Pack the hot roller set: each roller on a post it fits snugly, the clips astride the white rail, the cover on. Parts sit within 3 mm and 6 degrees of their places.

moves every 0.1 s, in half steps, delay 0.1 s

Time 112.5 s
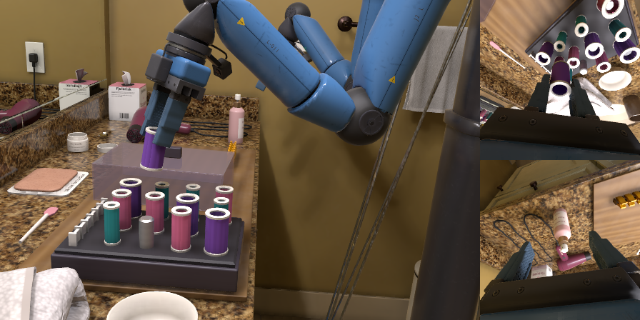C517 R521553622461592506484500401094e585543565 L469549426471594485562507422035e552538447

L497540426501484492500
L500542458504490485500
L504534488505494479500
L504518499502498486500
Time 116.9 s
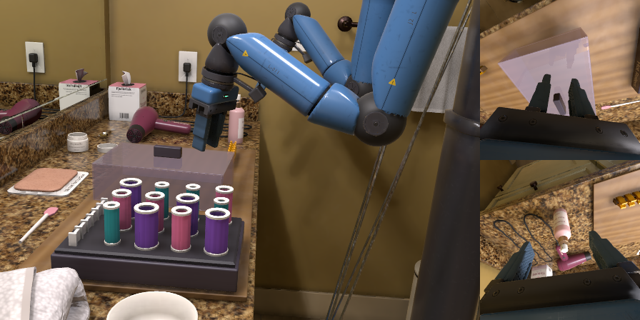C517 R521553622461592507484500401094e585543565 L487567495485598511438500422033e564541461

L515504563502536499500
L515504563500536500500
L516504565500536500500
L517506566500536500500
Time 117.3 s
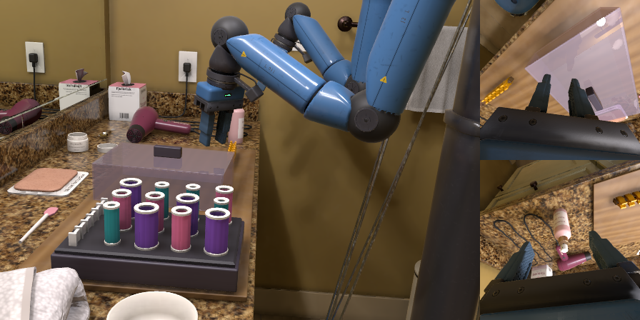C517 R521553622461592507484500401094e585543565 L490569509489598515419500442033e562540465

L515506567500536500500
L515506570500536500500
L517506573500536500500
L519510577502536499500
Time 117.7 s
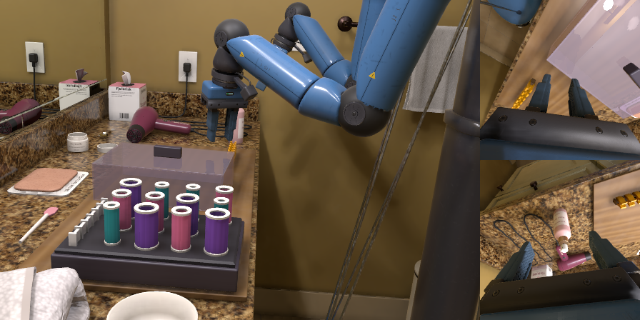C517 R521553622461592507484500401094e585543565 L494570524494598516406500466033e558538471

L519512580502536499500
L518520582500536500500
L520528581500534500500
L515536563500528500500
